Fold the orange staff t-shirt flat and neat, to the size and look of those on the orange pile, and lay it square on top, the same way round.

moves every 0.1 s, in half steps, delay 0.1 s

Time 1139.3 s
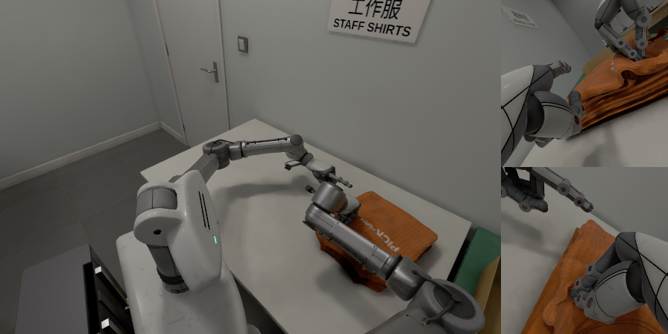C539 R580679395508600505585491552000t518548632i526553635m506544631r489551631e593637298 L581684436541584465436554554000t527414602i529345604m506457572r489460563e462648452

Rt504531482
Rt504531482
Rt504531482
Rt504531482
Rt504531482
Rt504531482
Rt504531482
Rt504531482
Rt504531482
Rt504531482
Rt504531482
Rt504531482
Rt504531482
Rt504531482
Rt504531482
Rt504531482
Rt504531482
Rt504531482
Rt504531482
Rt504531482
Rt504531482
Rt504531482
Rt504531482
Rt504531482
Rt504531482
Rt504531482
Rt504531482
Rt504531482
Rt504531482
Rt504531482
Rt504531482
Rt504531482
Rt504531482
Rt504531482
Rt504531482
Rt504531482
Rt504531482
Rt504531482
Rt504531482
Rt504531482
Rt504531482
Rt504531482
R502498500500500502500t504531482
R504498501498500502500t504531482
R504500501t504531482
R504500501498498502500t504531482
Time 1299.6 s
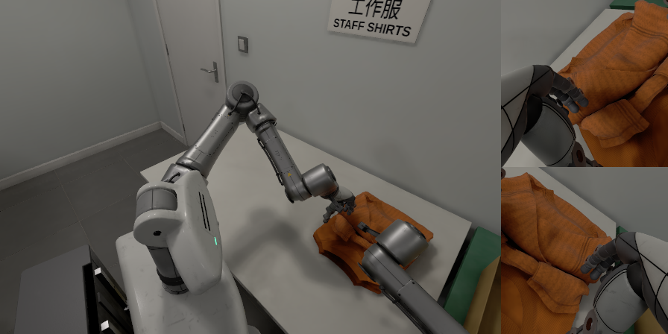C539 R600668347500600500580500560079t511503634i525599636m506599635r488599631e601630245 L574669389500600500412500453079t511497634i525402635m506402635r489401631e490582433

R496502511498484502500 L507500491498510502500
R496500511498486502500 L507500491498510502500
R496502511498486502500 L507502491498510502500
R496502511500488502500 L505502493498508502500
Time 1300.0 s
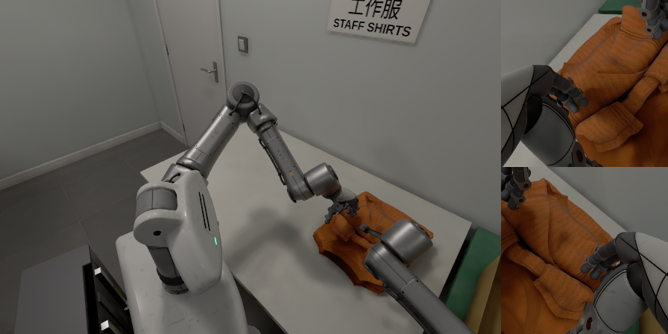C539 R600669350499600499573502569079t511503634i525599636m506599635r488599631e601629245 L575669387499600500408499461079t511497634i525402635m506402635r489401631e491583433

R496502511500488500500 L505502493498508500500
R498502511500490500500 L505502493500506500500
R498502511498490500500 L505504493500506500500
R497502507498492502500 L505502493500506500500
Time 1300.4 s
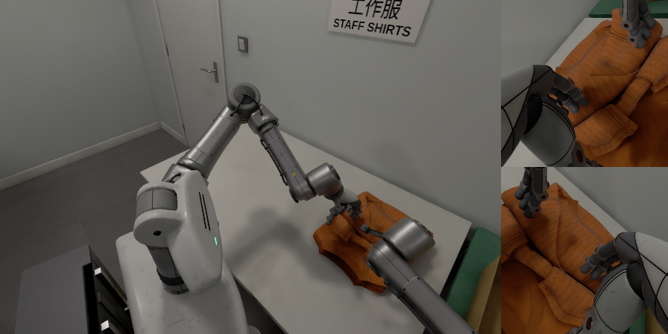C539 R600670352498600498566502575079t511503634i525599636m506599635r488599631e601630246 L577670386498600499406497466079t511497634i525402635m506402635r489401631e492584433

R496500503
hold
R498498500
R498498500
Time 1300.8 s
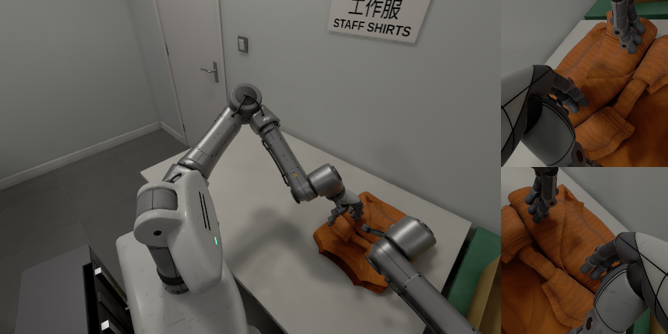C539 R599670353497600497564504577079t511503634i525599636m506599635r488599631e601630247 L578671385497600499405497468079t511497634i525402635m506402635r489401631e492584432

L498500498
R496502499 L498504498
R496506499502500498500 L496506499
R496510499 L494508499
R496512499 L493510497
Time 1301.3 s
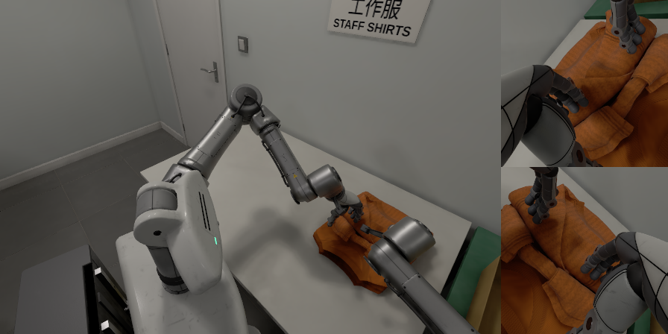C539 R599671353498600498564503577079t511503634i525599636m506599635r488599631e601630247 L578672385497600499405497468079t511497634i525402635m506402635r489401631e493585433

R496514499 L495514497
R496514499502500498500 L495516497
R496516499 L496516499
R496518499 L496516499
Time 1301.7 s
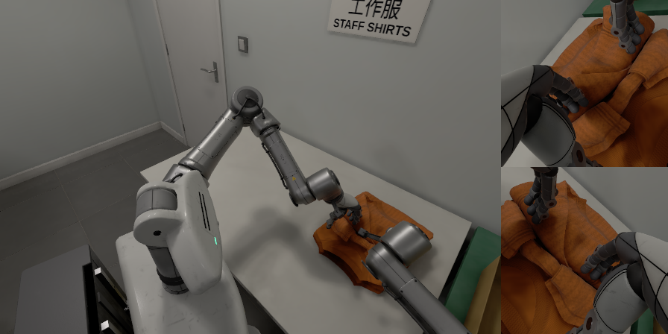C539 R599674353498600499564502577079t511503634i525599636m506599635r488599631e601633246 L577675385497600499405497468079t511497634i525402635m506402635r489401631e494587433

R496518499 L496518499500500498500
R496518499502500498500 L496520499
R496518499 L496518501500500498500e508514501
R496518499 L496516501502500498500
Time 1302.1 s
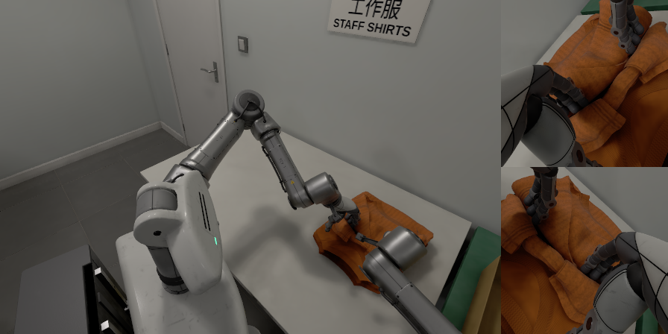C539 R598678353499600499564501577079t511503634i525599636m506599635r488599631e600636246 L577679384498600499405498468079t511497634i525402635m506402635r489401631e494590434

R498516498 L498514498
R498514500 L498516498
R498512500502500498500 L498514500
R498510500 L498510500500500498500
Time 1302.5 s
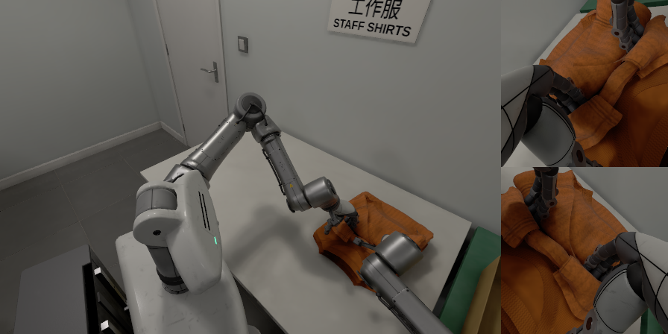C539 R598681353500600500564500577079t511503634i525599636m506599635r488599631e600638245 L577682384499600500405499468079t511497634i525402635m506402635r489401631e496592434

L498504500
hold
Lm500499500
hold
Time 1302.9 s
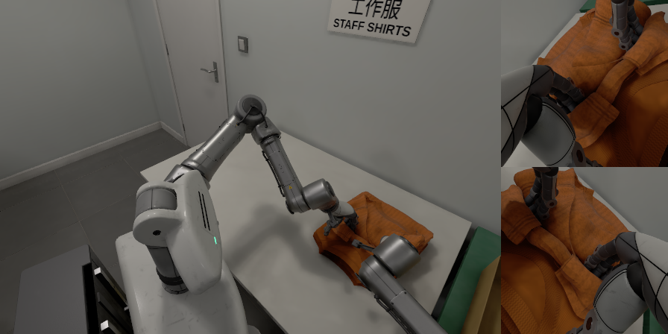C539 R598683353501600500564499577079t511503634i525599636m506599635r488599631e600640245 L576683384500600500405500468079t511497634i525402635m506401635r489401631e496594435

Ri500500499 L498500498
hold
hold
hold
hold
Ri500500501r501500500
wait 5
Rr499500500
Ri500499499 Lm500500501
hold
hold
Lm500501500
Ri500500501
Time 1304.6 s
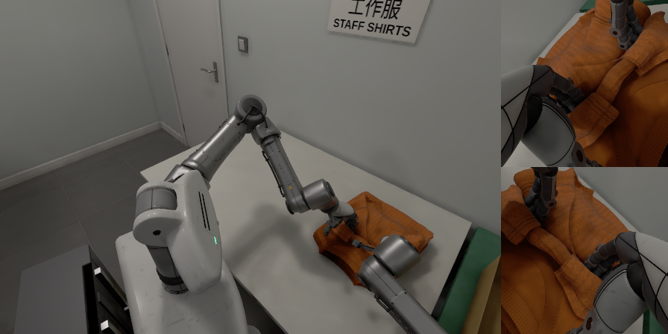C539 R598683353501600500564499577079t511503634i525599635m506599635r488599631e600640245 L576683384500600500405500468079t511497634i525402635m506402636r489401631e496594435

hold
Lm500500499
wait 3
Rr501500500
Ri500500499
hold
hold
Rr499500500
Ri500500501
Lm501500501
hold
hold
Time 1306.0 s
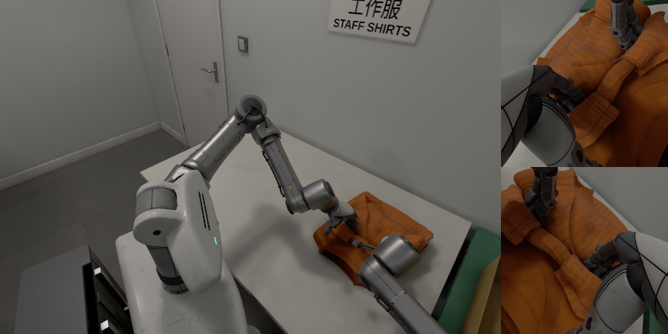C539 R598683353501600500564499577079t511503634i525599636m506599635r488599631e600640245 L576683384500600500405500468079t511497634i525402635m507401635r489401631e496594435

hold
hold
Lm499500500
Ri500500499
hold
Rr501500500
hold
Ri500500501 Lm500499499
hold
Rr499500500
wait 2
R496500499
R495500497i500500499 L496500499m500500501
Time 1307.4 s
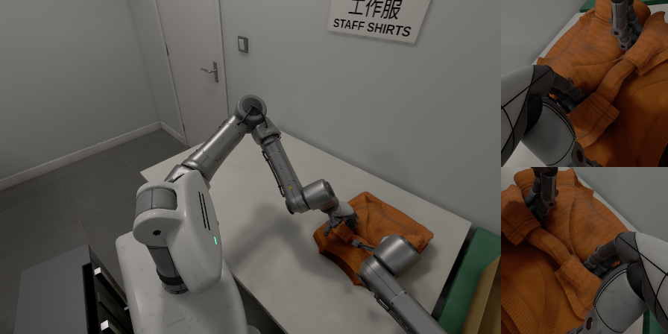C539 R598683353501600500564499577079t511503634i525599636m506599635r488599631e600640245 L576684384500600500405500468079t511497634i525402635m506401635r489401631e496594435

R493500495 L491500497
R491498495500500502500 L491500495m500501501
R491498493 L491498495
R491498493 L491498493m500501500
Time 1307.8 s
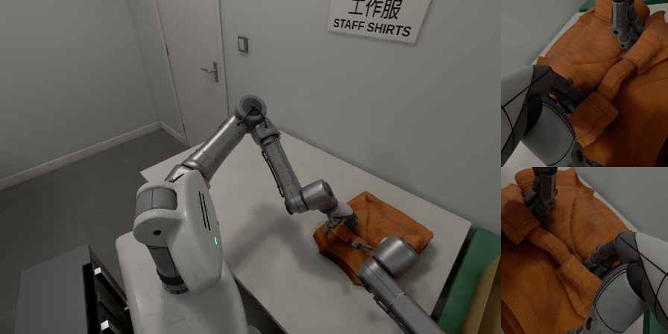C539 R597683352500600500564499577080t511503634i525599635m506599635r488599631e600640245 L576684384500600500405500468080t511497634i525402635m507401636r489401631e496594435

R489498494498500500500i500499501 L489498494
R487498494 L487500494
R487498494 L487500494
R487500494498500502500 L489500494500500502500
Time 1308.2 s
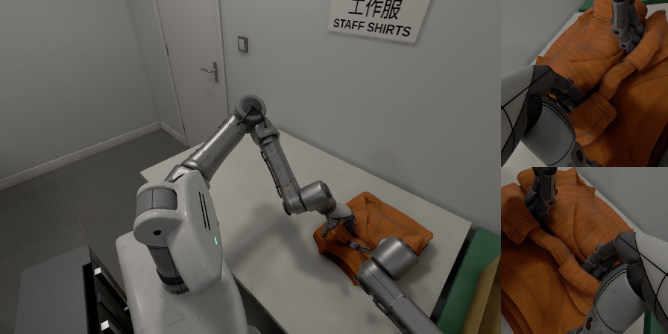C539 R596683351500600500564500577080t511503634i525599635m506599635r488599631e599640244 L574684383500600500405500468080t511497634i525402635m506401636r489401631e495594435

R487498494i500498500 L489498494m500501499
R489498494 L488498492498500502500
R489498494 L487498494
R489498494 L489498494m500501500
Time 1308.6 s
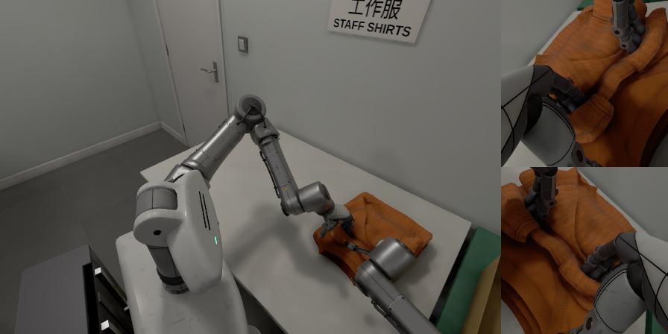C539 R594683349499600499564501577079t511503634i525599636m506599635r488599631e599639243 L572684382499600500405499468080t511497634i525401635m506401635r489401631e495594435

R489498496498500500500 L491498495
R491498495 L491498495500500502500
hold
hold
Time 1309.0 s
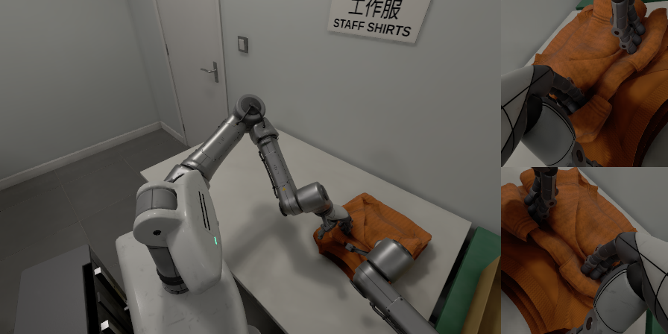C539 R592683349499600499564502577079t511503634i525598635m506599635r488599631e599639243 L570684381498600499405498468080t511497634i525401635m506401635r489401631e495594435

Lm500502501
hold
Rm500499500
Lm500501500
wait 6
Lm500501499
Ri500499500
Rm501499500
hold
hold
Lm500500501
hold
Rm499499500
hold
hold
hold
hold
Rm500499499
Lm500501499
hold
hold
Rm500501501
Ri501500500
hold
Lm500500501
Ri500499500
hold
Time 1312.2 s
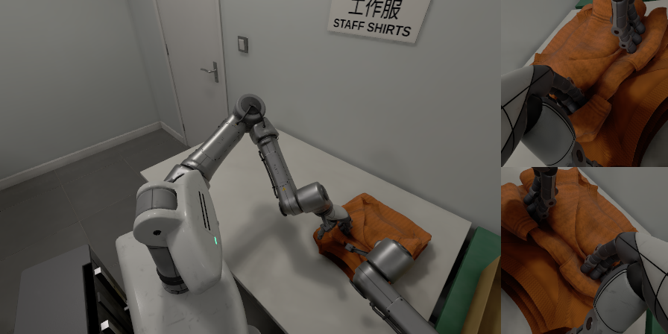C539 R592683348499600498564502577079t511503634i525599635m506599635r488599631e599639243 L570684380498600499405498468080t511497634i525401635m506401636r489401631e495594435

hold
Li500501500
hold
Ri499499500
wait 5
Lm500501499
Ri501499501
R496500499 L498500498
L495500497
R493500497498500502500i500499500 L493498497
R491498495 L491498495m500501501
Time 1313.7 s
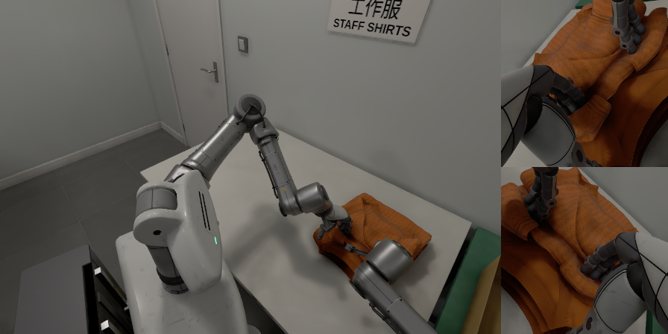C539 R592683348499600499564502577079t511503634i525599636m506599635r488599631e599639243 L570684380498600499405498468079t511497634i525402635m506401635r489401631e495594435

R489498496 L489498496498500502500e501496496
R489500496498498500500 L489500494e501492496
R489500496 L489498494e500494498
R487498494498500502500i500499499 L489498494500502502500m500501500
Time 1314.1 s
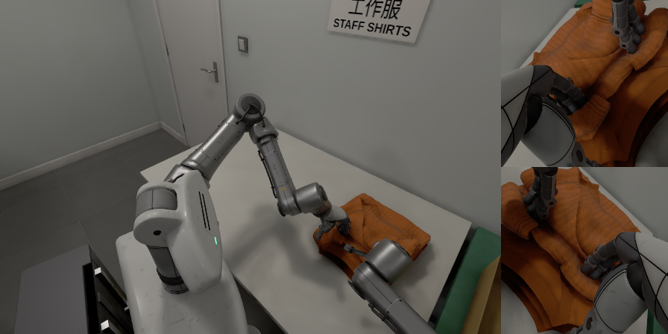C539 R590683347498600498564503577080t511503634i525599636m506599635r488599631e599639243 L568684379497600499405497468079t511497634i525402635m506401636r489400631e495593435

R487498494 L489498496
R489498494498500502500m500499500 L489500494498500502500
R491500495 L491500493
R491500497 L491500495
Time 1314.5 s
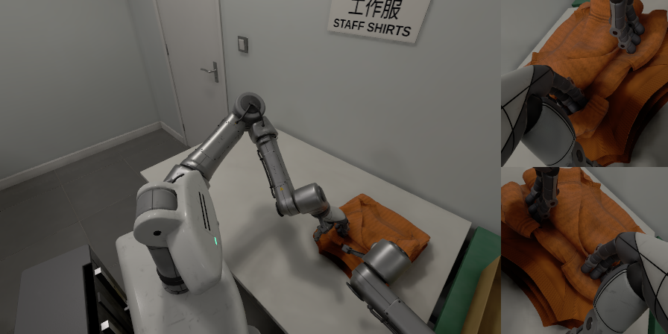C539 R588683346497600497564505577080t511503634i525599635m506599635r488599631e599639243 L566684378496600499405496469079t511497634i525402635m506401636r489400631e495592435

R493500497498500500500i501498501 L493498497500500502500
hold
Rm500498499
hold
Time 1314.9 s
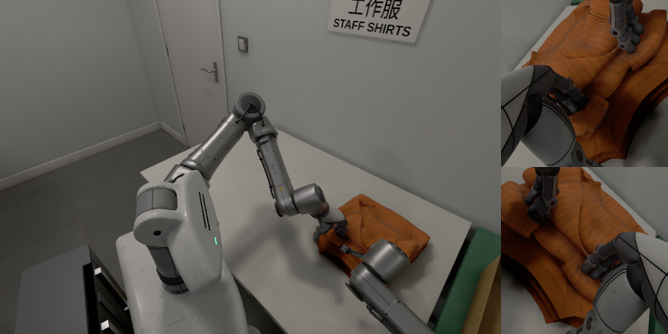C539 R587683346496600496564505577080t511503634i525599635m506599635r488599631e599639243 L566683378495600499405495468079t511497634i525402635m506401636r489400631e495592435

Ri500498500 Lm500501499
Rr501499500
hold
Rm501500501
hold
Li500500501
Ri499499500 Lm500501501
hold
Rm499500500r499500501 Li500501500
Li500501499
R498498498e500494502
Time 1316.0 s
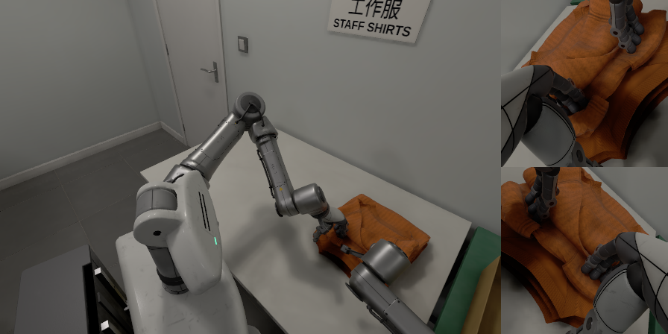C539 R587683346496600496564505577079t511503634i524599635m507598635r489600632e599639243 L566683378495600499405495468080t511497634i525401636m506401636r489400631e495592435

R496492499r500499500e502490500 L496494499
R493488497i501498501 L495488497
R493484497 L495484497
R496480499m500501500 L495480497
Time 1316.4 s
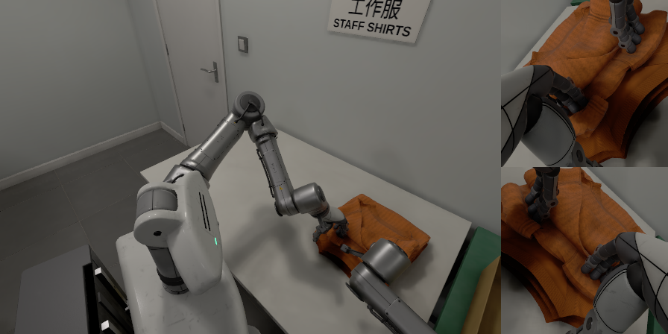C539 R587682345496600496564506577079t511503634i525599636m506598635r489599632e600637243 L565682377495600498405494468079t511497634i525402635m506402636r489400631e494591434

R496478499 L496478499
R496476499i500499500 L496476499m500499500
R496472499 L496474499m500499500
R498470500i500501499 L498470500
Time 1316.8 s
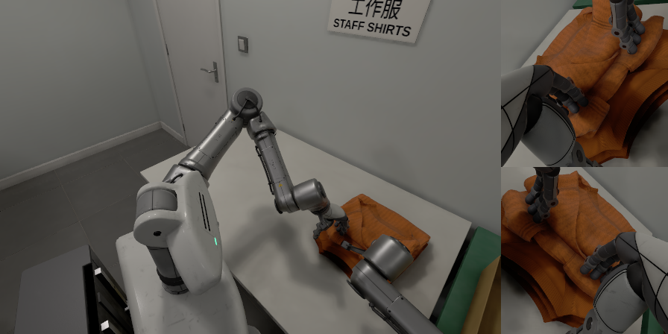C539 R586677345496600496564506577079t511503634i525597636m506599635r489599632e600635243 L565678377495600498405495468079t511497634i525402635m506402636r489400631e493588434

R502466502498506502500 L499464504498496502500
R508460501495510505500 L502460512497494505500e486464490
R514456502495512505500 L508454521497492507500
R520452501495512505500 L511452529497492509500
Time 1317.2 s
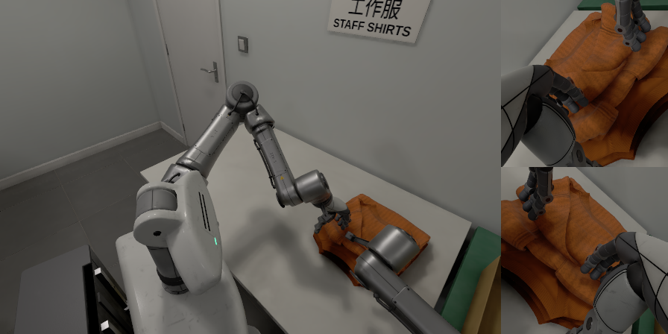C539 R588670345494600494567509574079t511503634i525598635m506599635r489599632e600630244 L565671379493600497406492466079t511497634i525402635m506401636r489400631e490582433

R527452502493514505500 L514450534497492509500
R531452503493514505500 L517450538497490509500
R533456504493514505500 L521456537497490509500
R534462506495512505500 L524462532497492509500
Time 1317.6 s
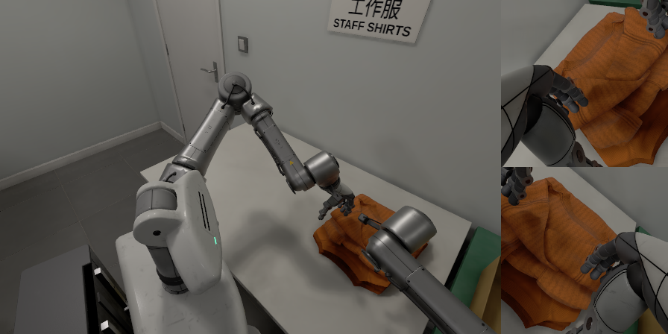C539 R593661346489599491573515567079t511503634i525598635m506599635r489599632e601622247 L568661386487599494410485460079t511497634i525402635m506401636r489400631e486575431

R532470509495512507500 L525468528495492507500
R532474511493510507500 L525474526495494509500
R533476513493508507500 L527478526495494509500e516494485
R533478513495508507500 L527478526497494509500
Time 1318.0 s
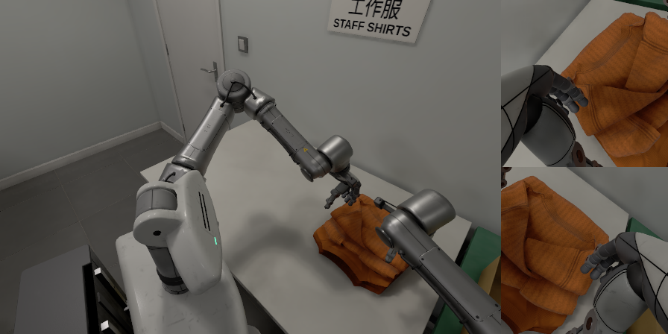C539 R600655348483598487577522560079t511503634i525598635m506599635r489599632e601618251 L574655392481598489413478456079t511497634i525402635m506401636r489400631e486573430

R533482513495508507500 L528480524497494507500
R533484515495508507500 L528482524497494507500
R533486517495506505500 L526488522497494507500
R531488515495506505500e500490526 L526490522497494507500
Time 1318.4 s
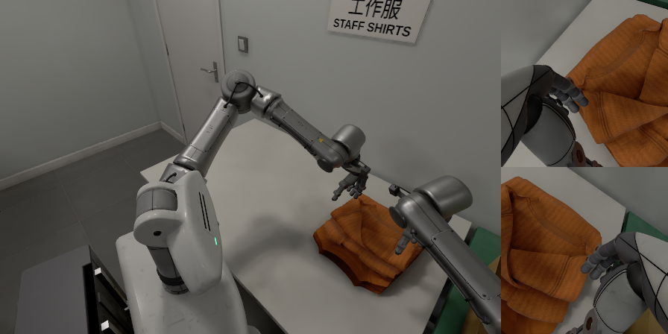C539 R607652350476596484579529554079t511503634i525598635m506599635r489599632e601616256 L580651397476596486416472453079t511497634i525402635m506401636r489400631e489572427

R527492514497506505500e499488531 L523492518497496507500
R525494514497506505500 L523492516499496504500
R522496512496504503500m500499500 L520496513499496504500
R518494511498504502500 L516496511498498502500
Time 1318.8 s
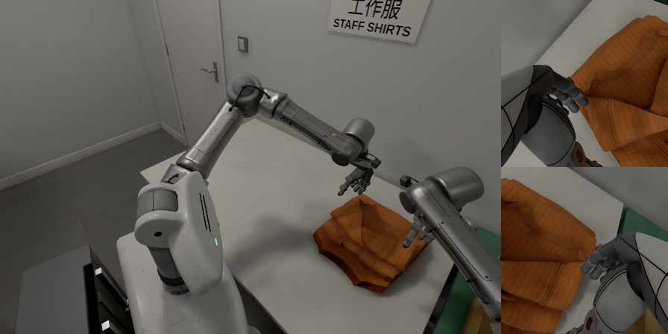C539 R613650354472594482580534550079t511503634i525598635m506599635r489599632e601613261 L585650400472594483419467451079t511497634i525402635m506401636r489400631e493574425

hold
L498498500500500500500
L496496499
hold
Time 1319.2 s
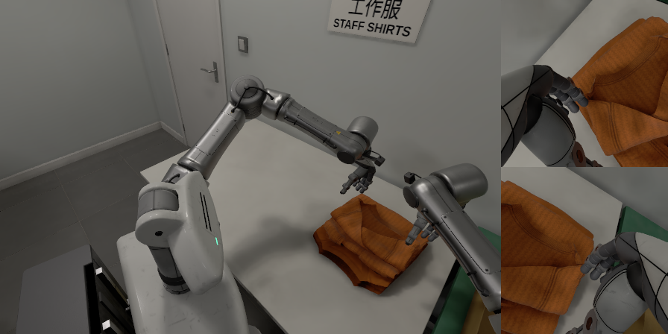C539 R615650355471594482580534549079t511503634i525598635m506598635r489599632e601613263 L586650401471594482420466451079t511497634i525402635m506401636r489400631e495575425

B502500500
B510500500
L500500500 B522500500
B531500500
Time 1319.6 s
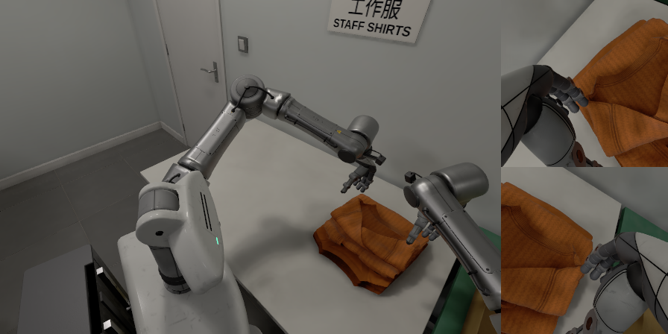C539 R616649355471594483580534549079t511503634i525598635m506598635r489599632e602613264 L588649402471594482420466451079t511497634i525402635m506401636r489400631e497575425

B532500500
B524500500
B512500500
hold
